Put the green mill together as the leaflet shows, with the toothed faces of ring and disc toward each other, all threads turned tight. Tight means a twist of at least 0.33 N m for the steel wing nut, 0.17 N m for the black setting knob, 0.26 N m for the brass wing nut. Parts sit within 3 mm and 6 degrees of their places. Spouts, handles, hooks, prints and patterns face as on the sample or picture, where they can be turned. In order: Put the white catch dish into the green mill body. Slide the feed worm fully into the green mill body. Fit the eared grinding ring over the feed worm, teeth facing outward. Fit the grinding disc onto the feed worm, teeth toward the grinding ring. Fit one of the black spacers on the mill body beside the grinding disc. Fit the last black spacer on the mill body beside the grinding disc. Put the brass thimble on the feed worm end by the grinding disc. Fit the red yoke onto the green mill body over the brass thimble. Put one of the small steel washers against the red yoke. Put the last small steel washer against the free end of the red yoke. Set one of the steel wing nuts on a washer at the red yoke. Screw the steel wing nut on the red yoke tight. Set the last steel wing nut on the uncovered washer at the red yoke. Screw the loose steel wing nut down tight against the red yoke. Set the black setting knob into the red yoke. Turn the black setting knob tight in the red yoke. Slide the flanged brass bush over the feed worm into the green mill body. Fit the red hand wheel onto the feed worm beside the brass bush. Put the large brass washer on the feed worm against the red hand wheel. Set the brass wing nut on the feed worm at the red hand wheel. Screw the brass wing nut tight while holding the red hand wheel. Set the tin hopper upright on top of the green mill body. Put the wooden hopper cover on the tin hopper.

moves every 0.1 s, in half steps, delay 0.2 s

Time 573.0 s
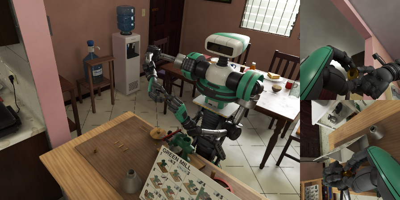C531 R525642494578522441441559445011t515534624i524559625m506560625r490543556l478542551e509626622 L529646492421477557505590543023t515472624i524434625m506434625r491460562l479460556e634709510

Rt501511497i498494498m501496499 Lr499500497l500500498
Rt500504499i499498499m500499499
Rt500499500i500501500m500501500 Lr500499497l500499498
Rt500499500
Rt500498500i500501500m500502500
Rt500498500i500502500m500503500 Lr499499499l500499498
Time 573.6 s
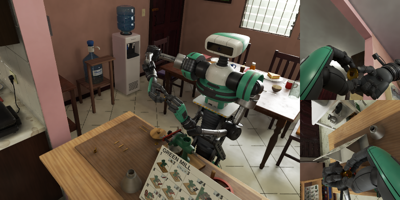C531 R524642494578522441441559445015t515532625i524560625m506562625r490543556l478542551e509627622 L529646492421477557505590543023t515472624i524434625m506435625r490459557l478459553e634709510

Rt500494500i500506500m500506500r500499501l500499501
Rt500492500i500509500m500508500r500499502
Rr500498506l501498505 Lm500506498r500498499
Rr500499504l501499504
Rr500499507
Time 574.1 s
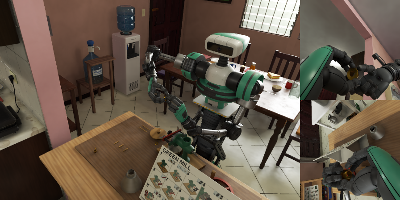C531 R524642494578522441441559445032t515523625i524569625m506570625r490541560l478540554e509627622 L529646492421477557505590543023t515472624i524434625m506435625r490458556l478458551e634709510

Ri500501500l501499503
Rr500499503
Rr500500502l500499502
Rl500500502
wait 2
R490496508
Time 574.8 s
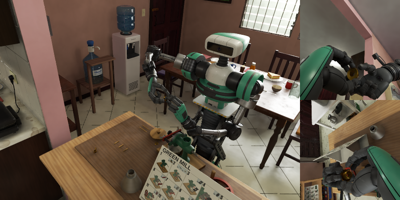C531 R524642494578522441441559445033t515523625i524571625m506571625r490540566l479539559e509626622 L529646492421477557505590543023t515472624i524434625m506435625r490457556l478458551e634709510

R479492517
R467490526
R463490530
R465490528
R473492521
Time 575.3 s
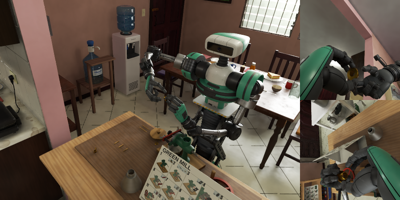C531 R519640499578523441441559445033t515523625i524571625m506571625r490540566l479539559e510628625 L529646492421477557505590543023t515472624i524434625m506435625r490457556l478458551e634709510

R484494511
Li498509498m501506498
hold
R502500500
hold
hold
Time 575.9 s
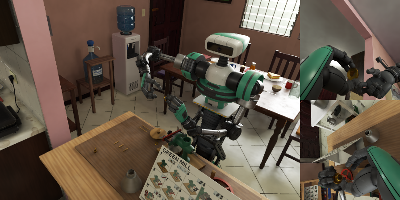C531 R515639502578523441441559445033t515523625i524571625m506571625r490540566l479539559e510629627 L529646492421477557505590543023t515472624i523434626m507435625r490457556l478458551e634709510

L506498496504502494500
L514498489505506488500
L523498483509512482500
L531498477513516475500
L541498470515518471500
